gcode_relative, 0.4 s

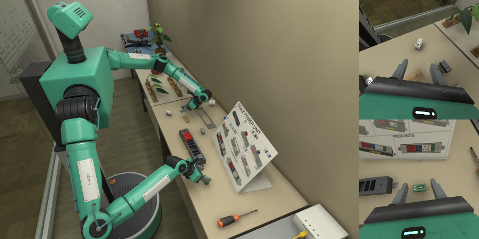R 556 -292 80, 69 17 -70, 24 -97 0, 60. L 550 281 87, -64 39 -66, 52 85 -1, 60. Base. Camera 362 -911 942, 10 78 -62, 99 -16 -4

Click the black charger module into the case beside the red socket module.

T1 G91 G1 X-0.1 Y-0.4 Z0.0
T2 G91 G1 X14.1 Y65.9 Z0.5 A-1.6 B-1.7 C-34.7 S60.0
